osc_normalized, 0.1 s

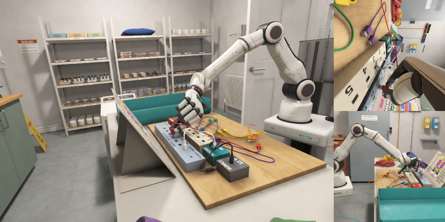R 791 -167 98, 80 -19 -57, 26 96 5, 1, tips 22 50 177, 23 81 179, 9 64 88, -14 61 79, -31 59 72. Base. Camera 1209 407 388, -53 -80 -29, -82 57 -6

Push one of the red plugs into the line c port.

[0.000, 0.001, -0.007, 0.000, 0.000, 0.000, 1.00, 0.000, 0.000, 0.000, 0.000, 0.000, 0.000, 0.000, 0.000, 0.000, 0.000, 0.000, 0.000, 0.000, 0.000, 0.000, 0.000, 0.000, 0.000]
